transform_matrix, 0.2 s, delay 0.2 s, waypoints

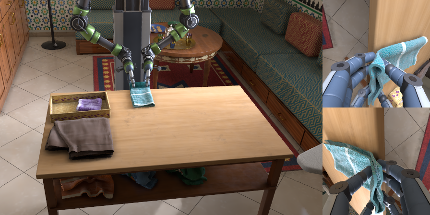R 297 -40 24, 63 15 -76, -77 1 -64, 2, tips 0 -12 147, 12 8 148, -12 7 148. L 297 46 24, 63 -16 -76, 77 -1 64, 2, tips 0 10 147, 12 -10 148, -12 -8 148. Base. Camera 2204 -292 1036, -83 19 -52, 19 98 5
right matrix: 0.094 -0.769 0.633 0.297 -0.988 0.005 0.152 -0.040 -0.120 -0.640 -0.759 0.024; gripper: 0.002; thumb: 0.000 -0.012 0.147; index: 0.012 0.008 0.148; middle: -0.012 0.007 0.148
left matrix: 0.109 0.769 0.629 0.297 0.987 -0.007 -0.162 0.046 -0.120 0.639 -0.760 0.024; gripper: 0.002; thumb: 0.000 0.010 0.147; index: 0.012 -0.010 0.148; middle: -0.012 -0.008 0.148
base: 0.000 0.000 0.000

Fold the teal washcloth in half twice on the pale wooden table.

right matrix: 0.094 -0.766 0.636 0.301 -0.988 0.005 0.152 -0.041 -0.119 -0.642 -0.757 0.032; gripper: 0.000; thumb: 0.000 0.000 0.143; index: 0.012 -0.001 0.144; middle: -0.012 -0.001 0.145
left matrix: 0.107 0.775 0.622 0.302 0.987 -0.009 -0.159 0.045 -0.118 0.631 -0.767 0.033; gripper: 0.000; thumb: 0.000 -0.001 0.142; index: 0.012 -0.002 0.145; middle: -0.012 0.001 0.145
